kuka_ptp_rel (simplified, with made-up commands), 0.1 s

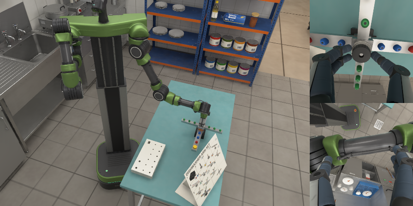R joints -4 81 129 -3 111 2, 254 -201 1658, 0 0 -100, 100 0 0, 126, tips 0 -75 146, 12 74 147, -12 74 147. L joints 58 22 70 -39 -91 -89, 296 698 997, 1 0 -100, -86 50 -1, 41, tips 0 29 145, 12 -29 147, -12 -28 147. Torso joints 844. Base. Camera 1565 55 2451, -72 14 -68, 16 99 3

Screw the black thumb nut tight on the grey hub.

L: PTP_REL {A1 0.28, A2 1.02, A3 -1.48, A4 1.48, A5 -2.81, A6 5.18}
L: GRIP(35.5)
L: SET_thumb({thumb_x 0.0, thumb_y -2.9, thumb_z 1.0})
L: SET_index({index_x 0.0, index_y 5.3, index_z 0.0})
L: SET_middle({middle_x 0.0, middle_y 5.4, middle_z -0.2})
